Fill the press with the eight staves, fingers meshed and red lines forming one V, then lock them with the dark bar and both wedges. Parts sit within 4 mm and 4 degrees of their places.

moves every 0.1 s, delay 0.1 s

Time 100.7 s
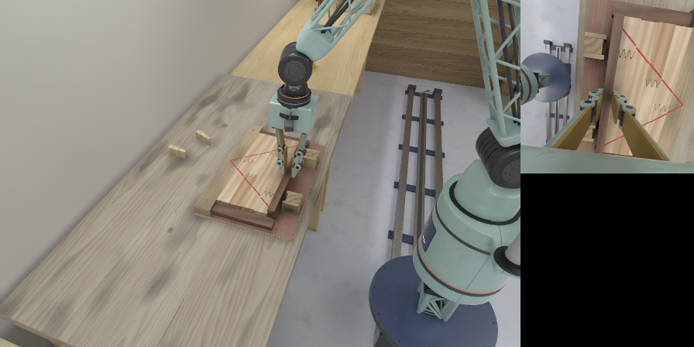C541 R522674461500600500406500534023e597499451

hold
hold
hold
R500493500
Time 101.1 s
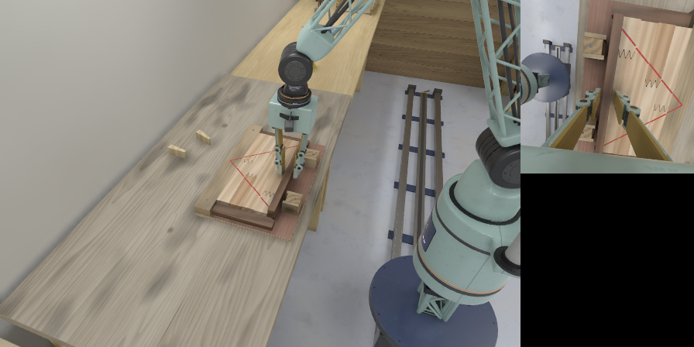C541 R522674461500600500406500533035e597499451

R500486501
R499481502
R495483504500498500511
R485487512500494500500
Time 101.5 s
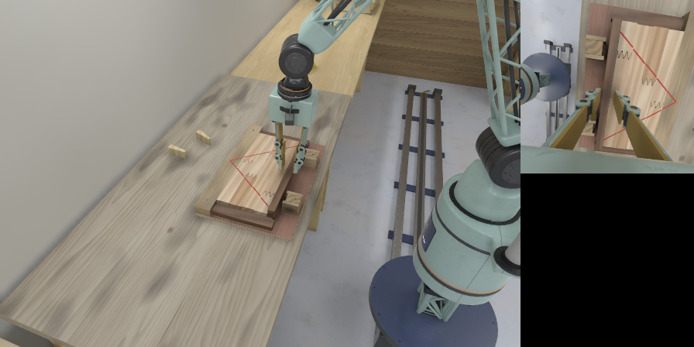C541 R522668462500600500406500533035e601497451

R473491522499489500500
R461497531498484500500
R453498537498481500500
R449501541498480501500
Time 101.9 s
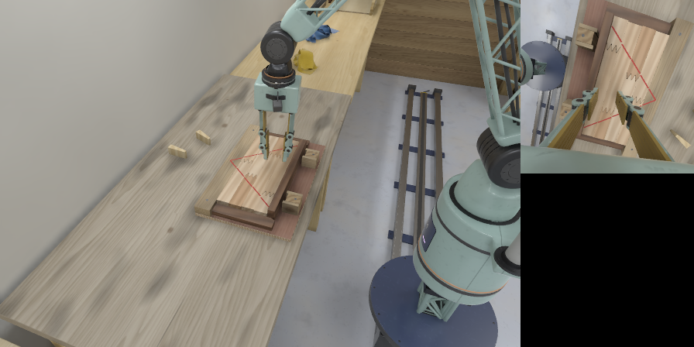C541 R509665472500600498401501515046e596499455

R449502542498480501500
R449502543499479501500
R448502542499479501500
R448502542499479502500
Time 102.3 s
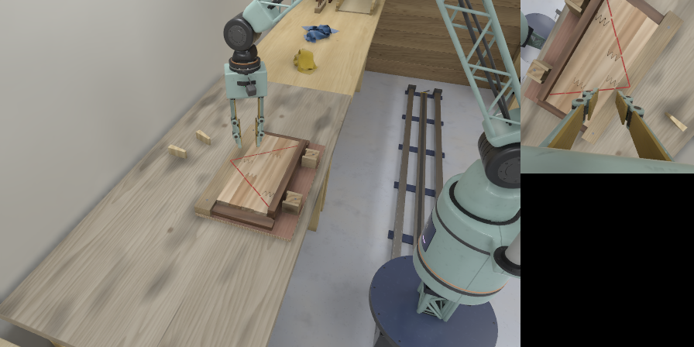C541 R488665489503600494401502485046e580510466

R448502542499479502500
R448502542499479502500
R448503542499480501500
R450504541499480501500
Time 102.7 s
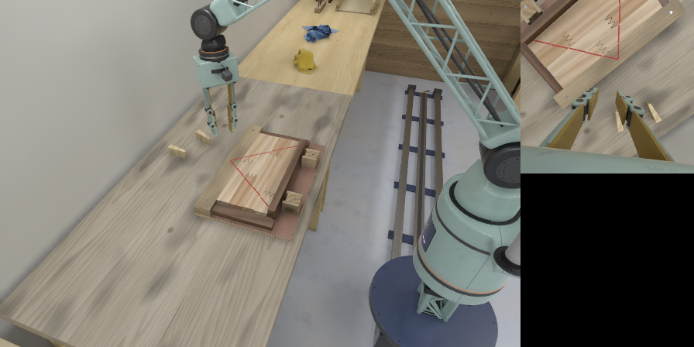C541 R468665504505600492409501459046e563526477

R451507539499481501500
R458509534500483501500
R465513528500486501500
R478514517500492502500
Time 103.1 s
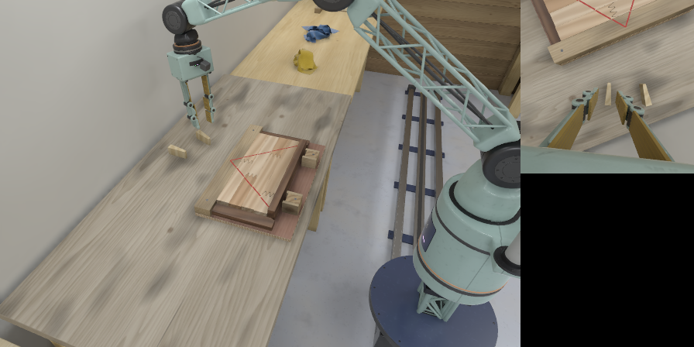C541 R447667521510599490425501434045e546548487

R490514508501497502500
R498508501
R499503499
R500501500
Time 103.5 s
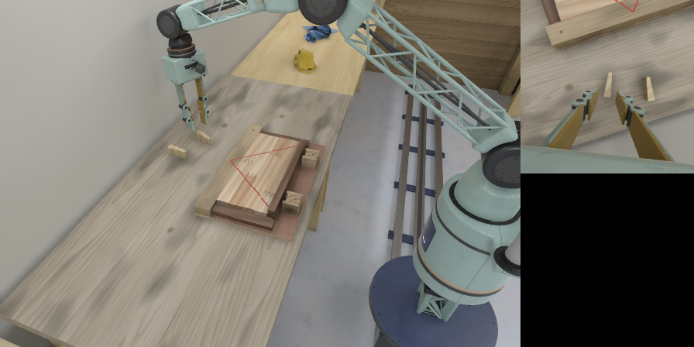C541 R443672524510599491429500430045e541557491

R499500500
hold
hold
R500505500
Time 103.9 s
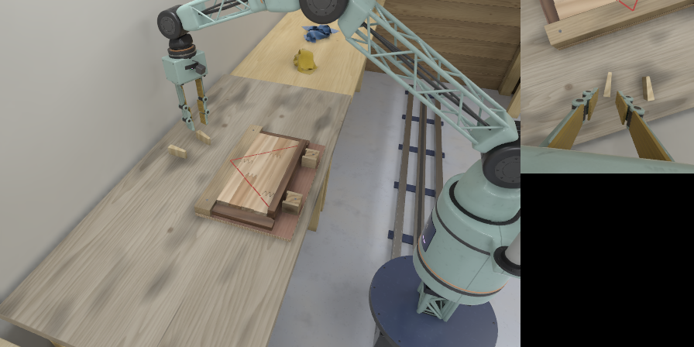C541 R443672524509599491429500430045e541557490

R500511500
R500519500
R500523500
R500521500
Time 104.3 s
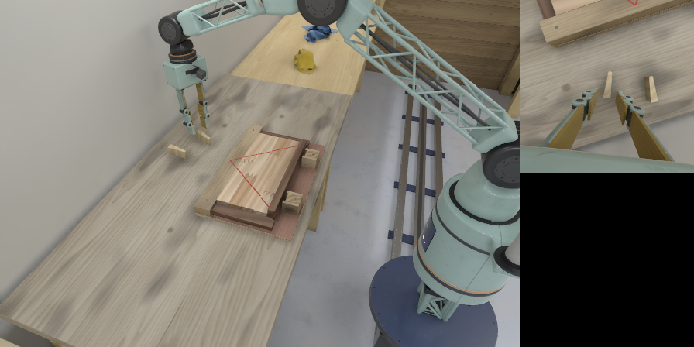C541 R443677524509599491429500430046e541558491

R500515500
R500507500
hold
hold
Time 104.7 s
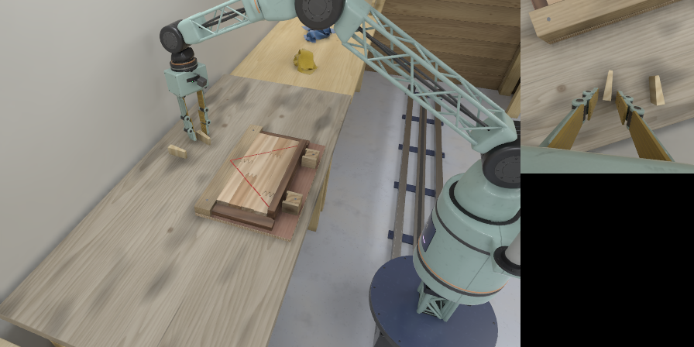C541 R442683524509599491429500430045e539560491

R500499500500500500460
R500500500500500500460
R500501500500500500460
R500501500500500500465
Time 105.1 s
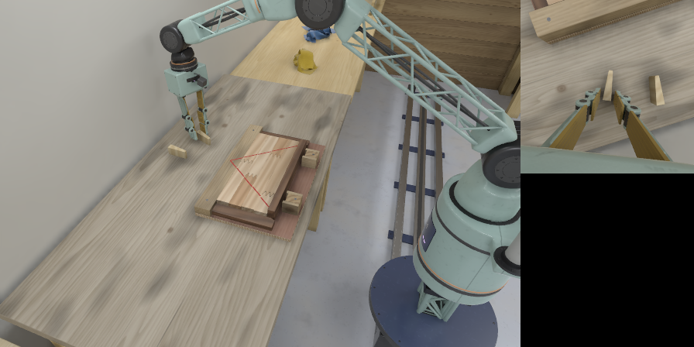C541 R442683524509599491429500430028e539560491

hold
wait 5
R501501500
hold
hold
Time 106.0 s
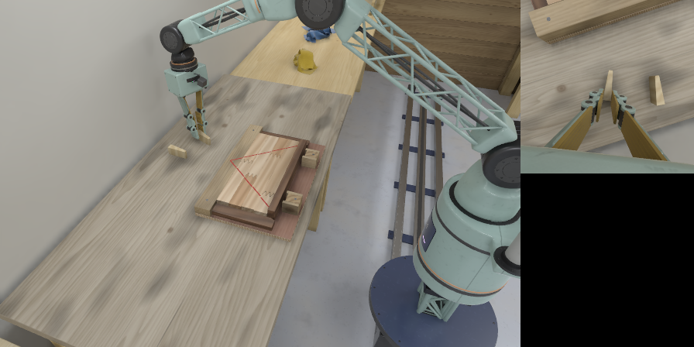C541 R442683524509599491429500430019e539560491

hold
R500496500
R500488500
R501475498
R503467496501501501500
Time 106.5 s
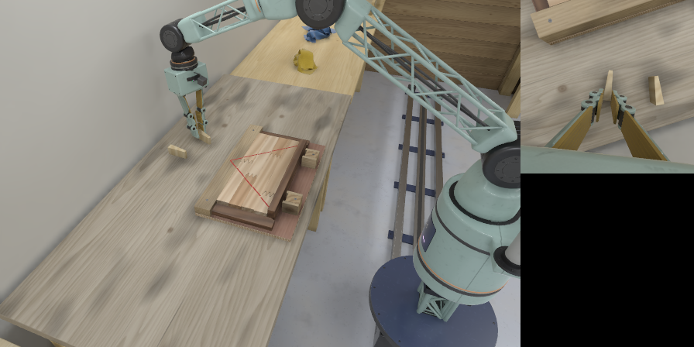C541 R443681524509599491429500430019e540559491

R509466489503504503500
R515469481506506505500
R519476475508508507500
R523482470509510508500
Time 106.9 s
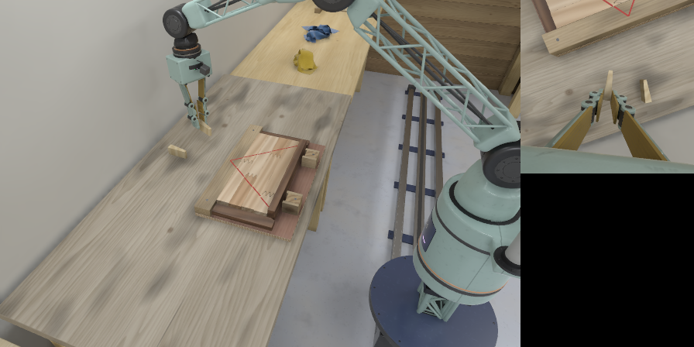C541 R446668520504600495425500434019e548545485

R526488468510511508500
R529490464511512507500
R531492461513514507500
R530494462513513506500
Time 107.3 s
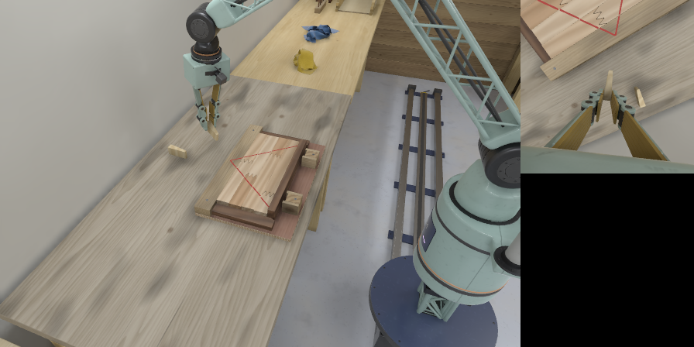C541 R457662507491599510416497446019e565523470

R527494465512512505500
R525496468511512503500
R525497468511512502500
R525496469512512502500
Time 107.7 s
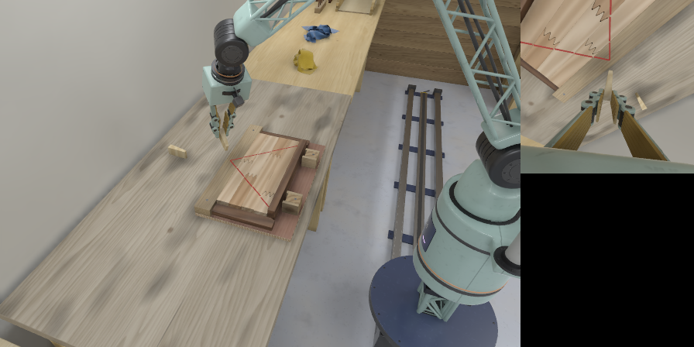C541 R469660492484594530408496462019e577510453

R526495468512513502500
R528496465513514502500
R530496463515515502500
R533494460517516501500
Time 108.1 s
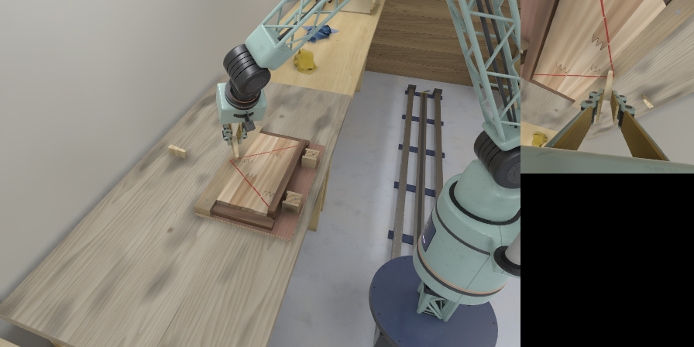C541 R481658478485586548403495478019e582507439

R534493458518517500500
R535494456519518499500
R536495455519519498500
R537495455519519497500
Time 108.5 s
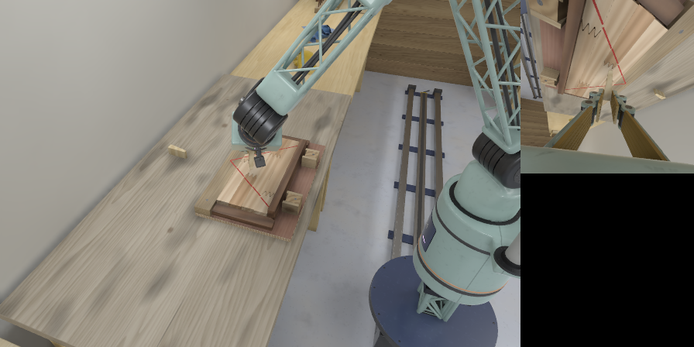C541 R496655461494572569400493498019e580509420

R536495455519519496500
R533497459517518495500
R530499463515517495500
R524502472512514495500
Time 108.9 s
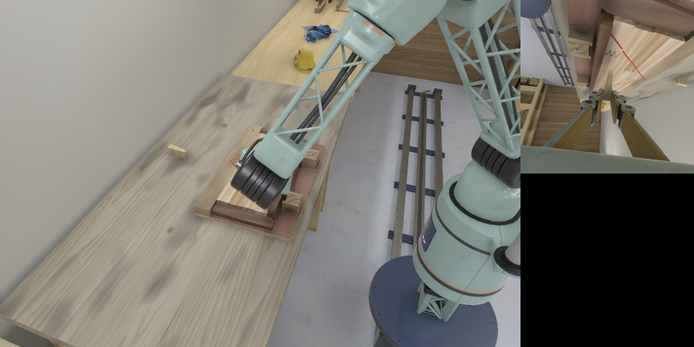C541 R511653442513552584402492520019e572520401

R517506478509510496500
R510509488506507497500
R505510495
R501507499
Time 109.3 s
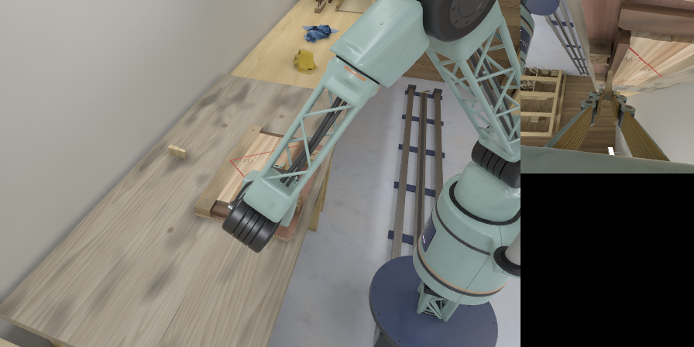C541 R518655433526539588406492532019e564530391

hold
hold
R500500500499500500500
hold
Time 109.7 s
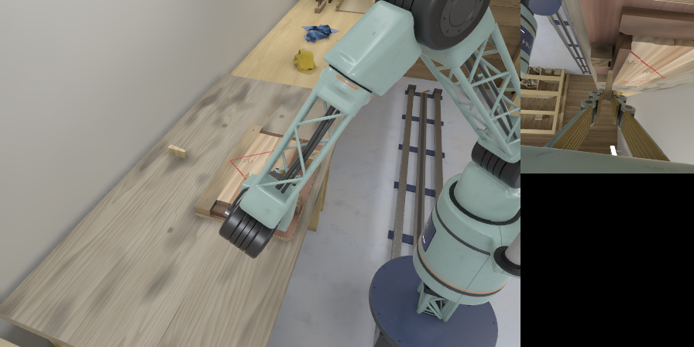C541 R519657433528539588406493533019e562532390

hold
R500506500
R500511500500501500500
R499511501
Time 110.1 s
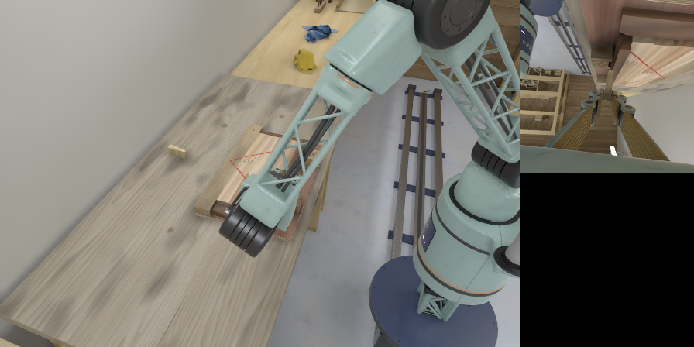C541 R519657433528539587406493533019e562532390

R500508501
R501505502502500500500
R500503501504500499500
R498502497509500497500
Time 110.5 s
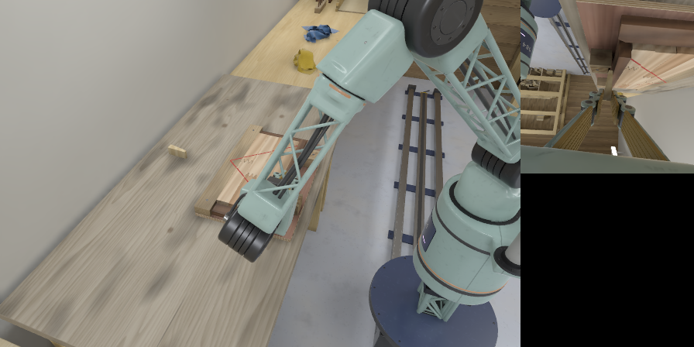C541 R519661433529539587406493534019e560535390

R497502494514501495500
R497505491516501494500
R497506492515501494500
R498508494510500496500
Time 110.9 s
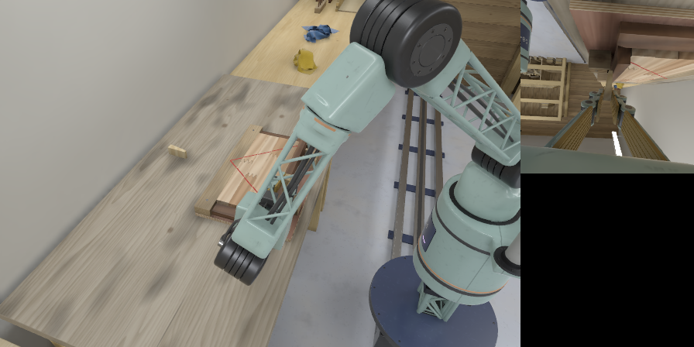C541 R518662432531526592406492534019e552547383

R499509497503500498500
R500509499
hold
R499506500498500501500
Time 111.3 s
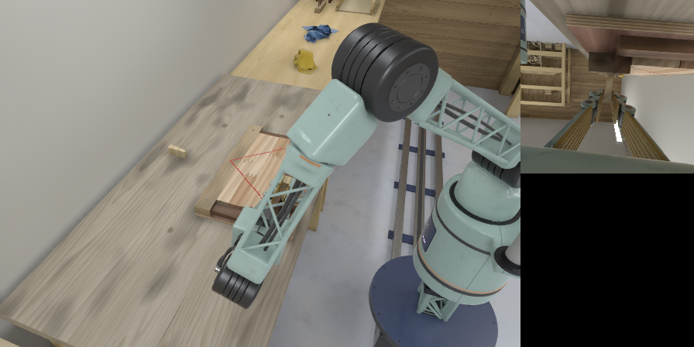C541 R517663430533510594406493534019e547556379

hold
R499505500498500501515
R500505500
hold
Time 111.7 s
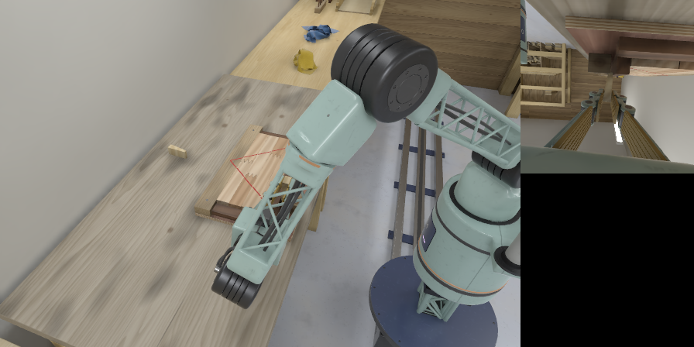C541 R517664430533510594406492534019e547556379

hold
hold
hold
R500499500
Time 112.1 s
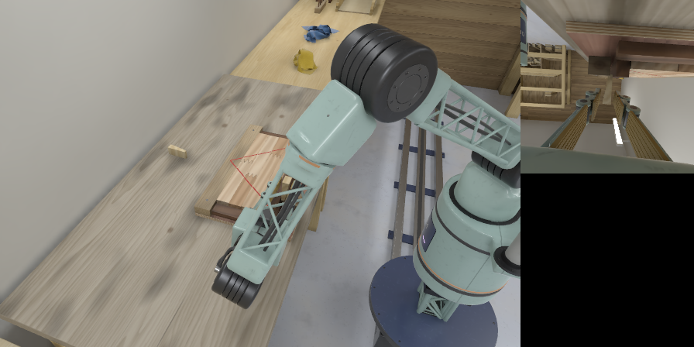C541 R517665430533512594406492534034e547556379

R500493500
R500485500
R500475500
R500470500499500500466
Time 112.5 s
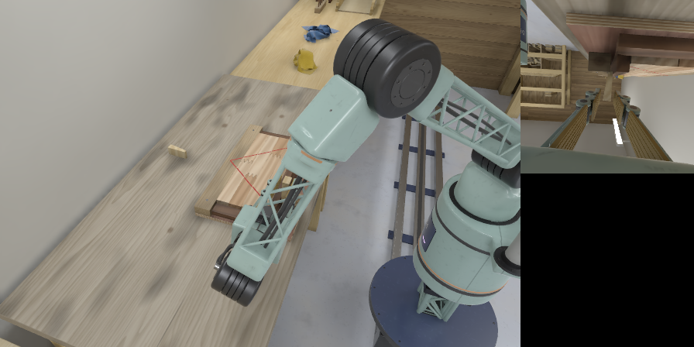C541 R517662430533512594406492534034e548554380

R501475501495500501500
R501485502490499503500
R501494503483499505500
R501499503478499507500
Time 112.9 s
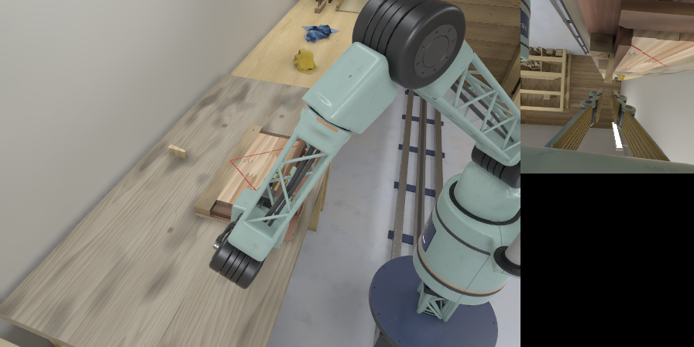C541 R517652430532520593406493534013e556542384

R501501503474499509500
R502502502473499509500
R501501502473499509500
R501502503473499509500
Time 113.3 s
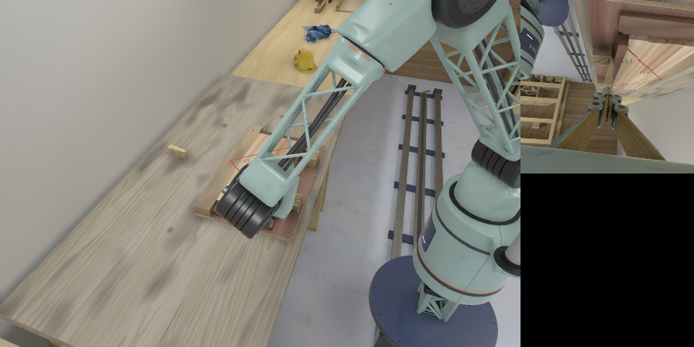C541 R518653431528548583406495534000e570523396

R501501502472499509500
R501500502472499509500
R501501502472499509500
R502501503472500509500
